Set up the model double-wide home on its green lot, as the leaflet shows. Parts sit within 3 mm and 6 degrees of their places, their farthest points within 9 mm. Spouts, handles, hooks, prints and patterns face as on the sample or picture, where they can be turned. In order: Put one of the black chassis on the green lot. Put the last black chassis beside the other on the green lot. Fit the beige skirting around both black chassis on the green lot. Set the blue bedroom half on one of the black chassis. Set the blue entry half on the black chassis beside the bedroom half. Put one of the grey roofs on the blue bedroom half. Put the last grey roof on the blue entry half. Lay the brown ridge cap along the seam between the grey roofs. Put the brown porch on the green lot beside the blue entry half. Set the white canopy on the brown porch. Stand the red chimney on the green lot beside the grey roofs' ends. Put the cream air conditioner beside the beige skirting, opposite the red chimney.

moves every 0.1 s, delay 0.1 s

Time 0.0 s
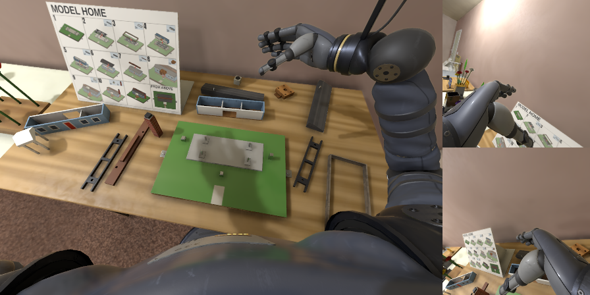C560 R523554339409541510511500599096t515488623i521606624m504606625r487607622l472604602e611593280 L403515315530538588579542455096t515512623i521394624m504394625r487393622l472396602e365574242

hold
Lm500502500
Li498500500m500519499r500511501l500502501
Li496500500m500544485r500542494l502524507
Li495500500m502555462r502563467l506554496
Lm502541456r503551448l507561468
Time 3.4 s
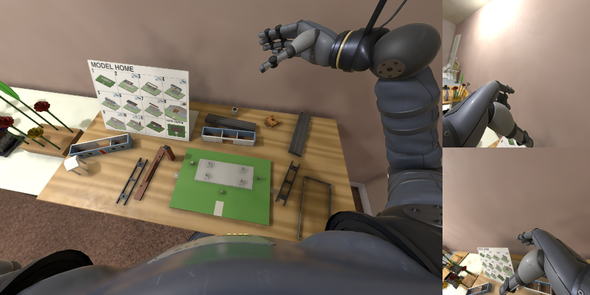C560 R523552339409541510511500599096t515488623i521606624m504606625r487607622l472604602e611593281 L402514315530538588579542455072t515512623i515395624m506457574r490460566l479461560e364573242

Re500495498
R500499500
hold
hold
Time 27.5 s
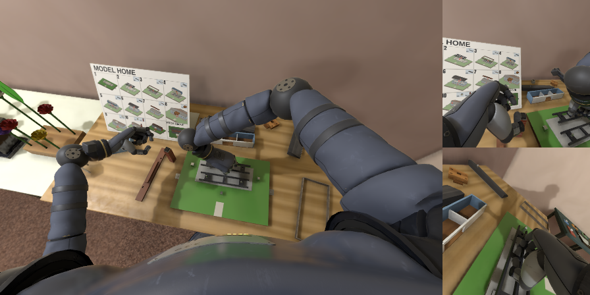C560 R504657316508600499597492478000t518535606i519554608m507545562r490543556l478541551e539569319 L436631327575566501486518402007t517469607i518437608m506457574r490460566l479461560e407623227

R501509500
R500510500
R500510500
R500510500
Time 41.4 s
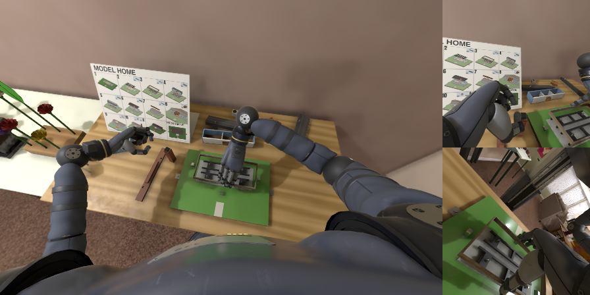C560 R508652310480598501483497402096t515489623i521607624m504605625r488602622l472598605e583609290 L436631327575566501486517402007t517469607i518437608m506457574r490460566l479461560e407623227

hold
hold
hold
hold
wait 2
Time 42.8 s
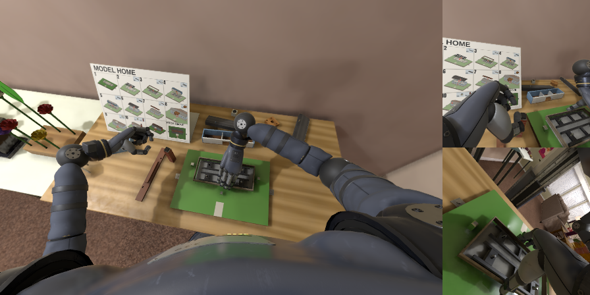C560 R508660310480598501483497401096t515489623i521607624m504605625r488602621l472598605e581610289 L436631327575566501486518402007t517469607i518437608m506457574r490460566l479461560e407623227

R500505500
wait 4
Rt500510503i500496502m500496501
Rt500499500i500501500m500499500r500500501
Rt500499499i500502499m500501499r500502500l500502499
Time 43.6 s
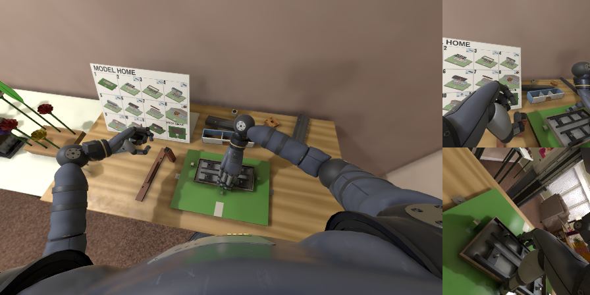C560 R508661310480598501483497401096t515488623i521607624m504605625r488602621l472598605e580610289 L436631327575566501486518402007t517469607i518437608m506457574r490460566l479461560e407623227

Rt500497499i500503499m500503499r500503500l500503498
Rt500496498i500504498m500504498r500504500l500505498
Rm500504498r500504500l500503499
Rt500497498i500501499r500506497l500502499
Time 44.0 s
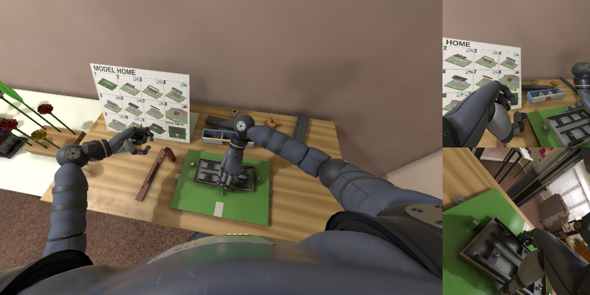C560 R508661310479598501483497401096t515484622i521611622m504608624r488606622l472602603e580610289 L436631327575566501486518402007t517469607i518437608m506457574r490460566l479461560e407623227

Rt500499499m500502499l500503498
Rl500503498
hold
Ri500499500
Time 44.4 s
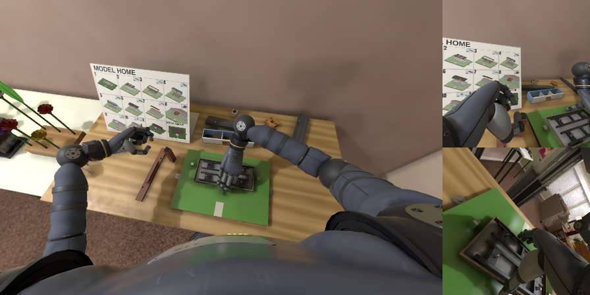C560 R508661310480598501483498401096t515482620i521611621m504611622r487611619l473604603e580611289 L436631327575566501486518402007t517469607i518437608m506457574r490460566l479461560e407623227

Rt501500500
hold
Rt500501500
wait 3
Rl500503498 Lt500501501i499499502
Lt501507508i498491510
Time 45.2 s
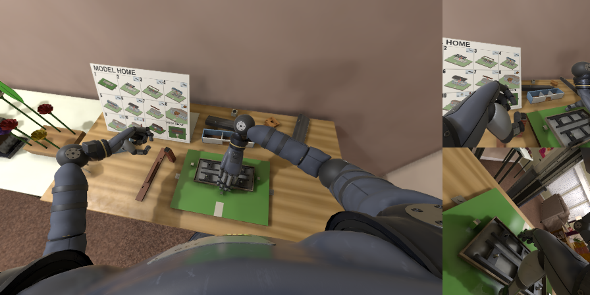C560 R508661310480598501483498401096t515483620i521610621m504612622r487612619l473605602e580611289 L436631327575566501486518402007t517469607i518437608m506457574r490460566l479461560e407623227

Lt501521517i497475517
Rl499503498 Lt499535516i497466513
Lt498532509i500472505
Lt498521500
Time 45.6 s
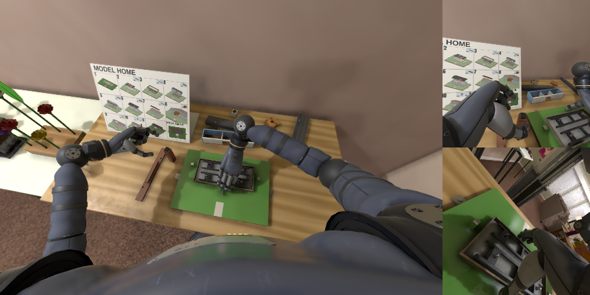C560 R508661310480598501483498401096t515483620i521610621m504612622r487612619l473606601e580611289 L436631327575566501486518402050t517496625i514406626m506457574r490460566l479461560e407623227

Lt498510498i501493498
hold
Rl500502498 Lt499503499
hold
hold
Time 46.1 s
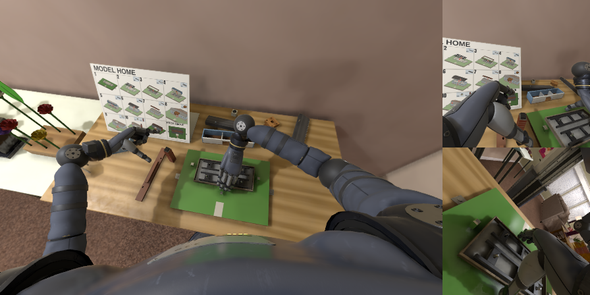C560 R508661310480598501483498401096t515483620i521610621m504612622r487612619l473607601e580611289 L436631327575566501486518402069t515512623i515398625m506457574r490460566l479461560e407623227

Rl499502499
hold
hold
Rl500502498
hold
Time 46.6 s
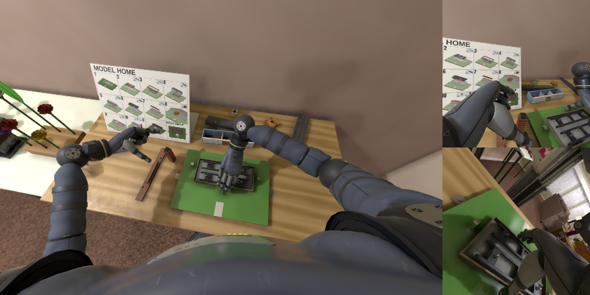C560 R508661310480598501483498401096t515483620i521610621m504612622r487612619l472608600e580611289 L436631327575566501486518402070t515512623i515398625m506457574r490460566l479461560e407623227

hold
hold
Rl499502499
R500497500 L503501501t500488501i500506500
R500491500l499502498 L511503504500500501500t500483501i500511500
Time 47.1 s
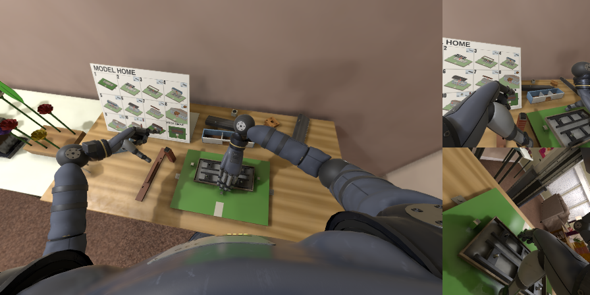C560 R508661310480598501483498401096t515483620i521610621m504612622r487612619l472607600e580611289 L436631327575566501486518402069t515512623i515398625m506457574r490460566l479461560e407623227

R501484499501501501500l500502499 L522505508499500502500t500484501i500511500
R504478498503505501500 L535508513498500504500t500498500i500503500
R508477498506509502500e520499489 L544511517498499505500t500491501i500508501m500500499r500500499l500500499
R513482497509513504500 L548511518498499505500t500498500i500501500m499500500r500499500
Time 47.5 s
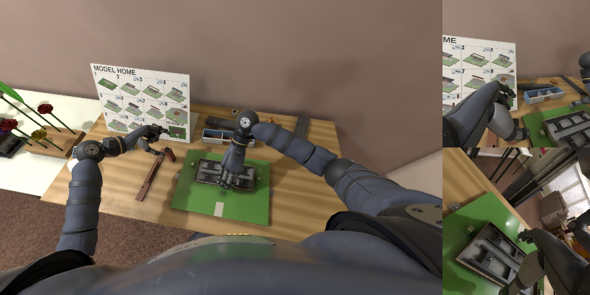C560 R509653310479598506478501402096t515483620i521610621m504612622r487612619l472609599e584609288 L448635332572569500486515402049t515497624i515409625m506457574r490460566l478461560e410625230

R516486496512517505500 L549512518498499506500t500490500i500508500m500500499r500500499
R516488498514519505500 L549512519497499507500t501486499i501513499m500500497r500500497l501500497
R516490499515519506500 L549512520497499507500t500500499i500500499m500500501r500500501l501500501e521501526
R516492500515519507500 L548513521497499507500t500506500i500495500e515498528
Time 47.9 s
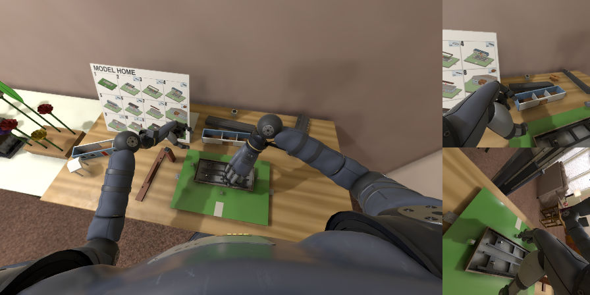C560 R515647310476592530453516413096t515483620i521610621m504612622r487612619l472609599e598608278 L469640340566575497486509401030t515484624i516421625m506457572r490460564l479461558e420627240

R515493500515519508500 L548513520497499507500r500500502l500500502e508494531
R515494501515519508500 L549513520498499506500e505491535
R517494503515518509500 L547513520498499506500e506488537
R518495504514517511500 L545513519498499506500e509486538
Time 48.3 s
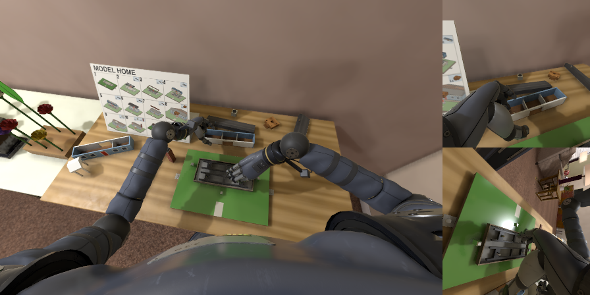C560 R523643311479580557428527436096t515483620i521610621m504612622r487612619l472609599e612603262 L491646349558581495486504401043t515493624i515413626m506457575r490460566l479461560e425625254

R518496505513517513500 L539511516498499505500e511486533
R519497506513517514500 L528509511e514491521
R521497508511516515500 L517505507499499501500
R522496510508515517500
